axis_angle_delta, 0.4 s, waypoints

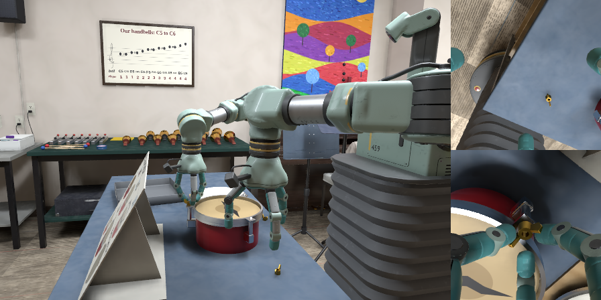R 620 -215 131, 0 0 -100, 6 -100 0, 22, tips 0 -19 147, 16 9 146, -16 10 147. L 518 161 195, 0 0 -100, 88 -48 0, 119, tips 0 67 147, 59 -34 147, -59 -34 147. Base. Camera 722 730 462, -21 -96 -18, -98 21 2

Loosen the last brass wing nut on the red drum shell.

right position: 0.8 -0.4 0.0; rotation: 0.00 0.00 1.00 53.7; gripper: 2.1; thumb: 0.0 0.1 -0.1; index: 0.1 -0.2 0.0; middle: 0.0 0.0 0.0
left position: 0.0 0.0 0.0; gripper: 12.0; thumb: 0.0 0.0 0.0; index: 0.0 0.0 0.0; middle: 0.0 0.0 0.0
base: 0.0 0.0 0.0
